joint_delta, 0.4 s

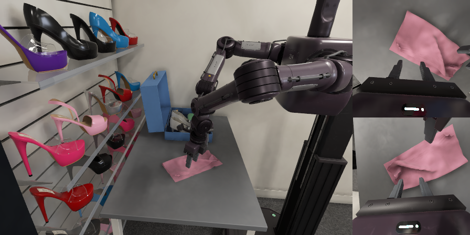R joints 96 9 -128 88 -42 13 65, 452 14 82, -7 20 -98, 96 28 -1, 43. L joints 93 36 -123 99 -50 -8 125, 484 155 78, 14 -8 -99, -44 -90 1, 47. Torso joints 809. Base. Camera 436 890 629, 15 -90 -42, -98 -17 2

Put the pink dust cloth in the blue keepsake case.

R467450508324480647263501 L487526496560553459355501 B500500500
